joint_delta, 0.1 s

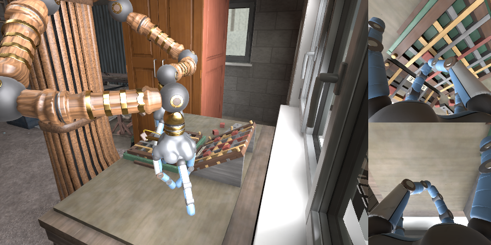R joints 67 54 -95 99 53 -91 -7, 628 -364 88, 0 0 -100, 77 64 0, 0, tips 0 -9 178, 131 0 169, 0 7 178, -131 0 169. L joints 15 55 -96 101 56 -92 84, 498 -114 100, -2 1 -100, -100 5 2, 0, tips 0 8 177, 124 0 173, 0 -6 177, -124 0 173. Torso joints 458. Base. Camera 845 -893 531, -31 87 -38, 94 33 -1

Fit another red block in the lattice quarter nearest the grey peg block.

Rt500503499i500500500m500497499r500500500 L520506510526508454572531t500515502i522500484m500479502r483500489 B500500500
